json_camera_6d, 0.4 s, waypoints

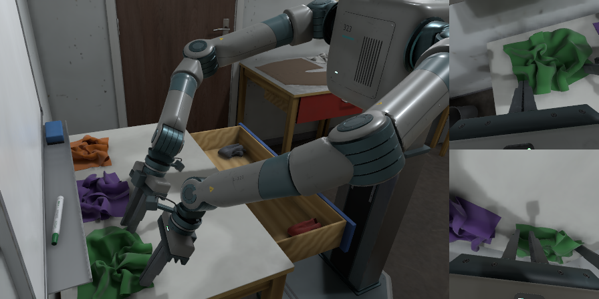R -262 207 949, -44 89 15, 61 42 -67, 25. L -183 302 810, -52 81 29, -30 -49 82, 2. Base. Camera 1469, 5 -87 -49
{"right": {"position": [-0.262, 0.207, 0.949], "rotation": [0.660, 0.203, 0.723, 0.609, 0.419, -0.673], "gripper": 0.025}, "left": {"position": [-0.183, 0.302, 0.810], "rotation": [-0.800, -0.340, -0.495, -0.301, -0.486, 0.820], "gripper": 0.002}, "base": [0.000, 0.000, 0.000]}

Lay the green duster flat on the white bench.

{"right": {"position": [-0.255, 0.211, 0.937], "rotation": [0.673, 0.209, 0.709, 0.590, 0.425, -0.686], "gripper": 0.052}, "left": {"position": [-0.183, 0.303, 0.811], "rotation": [-0.800, -0.340, -0.494, -0.301, -0.485, 0.821], "gripper": 0.000}, "base": [0.000, 0.000, 0.000]}
